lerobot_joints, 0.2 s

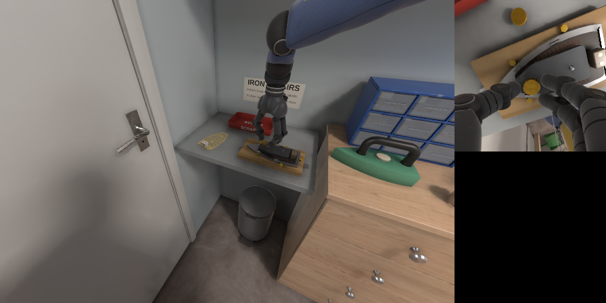R joints 135 12 -125 106 -55 36 -54, 702 29 939, 0 0 -100, -56 -83 0, 26, tips 0 -25 176, 15 24 178, -15 23 177. Torso joints 473. Base. Camera 138 22 1301, 75 23 -62, 28 -96 0
{"j1.pos": 135.3, "j2.pos": 12.1, "j3.pos": -125.3, "j4.pos": 106.0, "j5.pos": -54.8, "j6.pos": 36.1, "j7.pos": -54.3, "grip.pos": 17, "thumb_x.pos": 0.0, "thumb_y.pos": -25.0, "thumb_z.pos": 176.3, "index_x.pos": 15.2, "index_y.pos": 24.1, "index_z.pos": 178.0, "middle_x.pos": -15.2, "middle_y.pos": 23.3, "middle_z.pos": 177.5, "t1.pos": 472.7, "forward.pos": 0.0, "left.pos": 0.0, "turn_left.pos": 0.0}

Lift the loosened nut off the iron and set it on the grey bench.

{"j1.pos": 133.3, "j2.pos": 13.0, "j3.pos": -122.5, "j4.pos": 105.4, "j5.pos": -58.8, "j6.pos": 35.0, "j7.pos": -31.3, "grip.pos": 17, "thumb_x.pos": 0.0, "thumb_y.pos": -24.4, "thumb_z.pos": 176.2, "index_x.pos": 15.2, "index_y.pos": 24.2, "index_z.pos": 178.0, "middle_x.pos": -15.2, "middle_y.pos": 23.4, "middle_z.pos": 177.4, "t1.pos": 472.4, "forward.pos": -0.1, "left.pos": -0.1, "turn_left.pos": 0.0}
